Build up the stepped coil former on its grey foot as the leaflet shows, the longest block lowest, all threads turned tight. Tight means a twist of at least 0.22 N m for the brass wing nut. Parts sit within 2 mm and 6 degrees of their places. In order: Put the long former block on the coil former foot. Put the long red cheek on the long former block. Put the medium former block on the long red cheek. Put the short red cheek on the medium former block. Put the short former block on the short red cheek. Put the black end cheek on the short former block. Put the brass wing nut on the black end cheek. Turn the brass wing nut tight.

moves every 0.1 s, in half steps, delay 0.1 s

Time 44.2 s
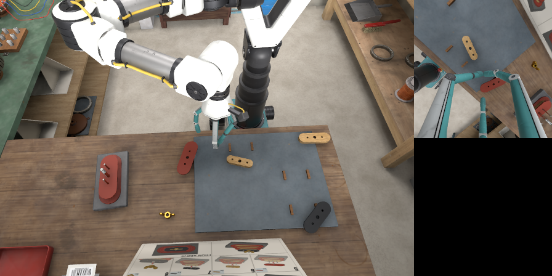C561 R505672343501599486406496466047t500494700i506504700m434538700e421597386

R639506526501528487500
R636506526500528483500
R636508526498528479500
R635510528498526476500
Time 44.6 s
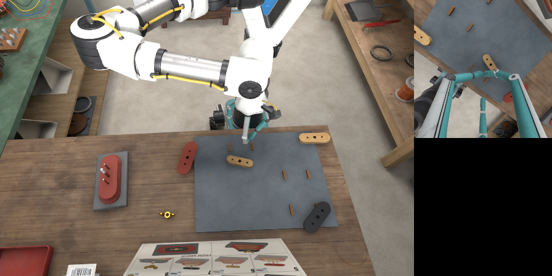C561 R529674347506599487402503482047t500494700i506504700m434538700e436595368

R633514526500526469500
R630514526501526465500
R623516525504526459500
R616518524506526459500e546432484
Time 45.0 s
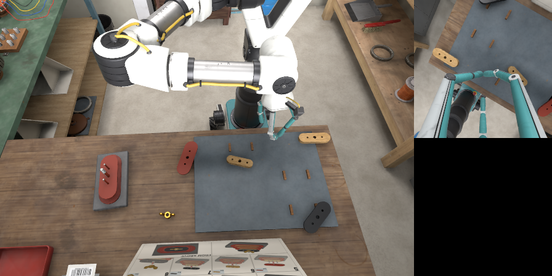C561 R553676351521597485402521498047t500494700i506504700m434538700e449599358

R606520523512526459500e539430488
R598520517514526460500e531466488
R589528517521524462500e513540487
R582528510525522463500
